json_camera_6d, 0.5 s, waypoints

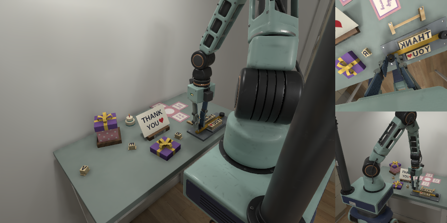R 136 52 840, 3 87 50, 83 -30 48, 24. Base. Camera 1358, -3 -86 -51
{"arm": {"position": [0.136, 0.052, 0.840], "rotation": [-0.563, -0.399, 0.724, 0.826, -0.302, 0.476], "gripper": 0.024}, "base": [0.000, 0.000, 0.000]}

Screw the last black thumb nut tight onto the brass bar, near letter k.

{"arm": {"position": [0.135, 0.063, 0.847], "rotation": [-0.563, -0.399, 0.724, 0.826, -0.302, 0.476], "gripper": 0.000}, "base": [0.000, 0.000, 0.000]}
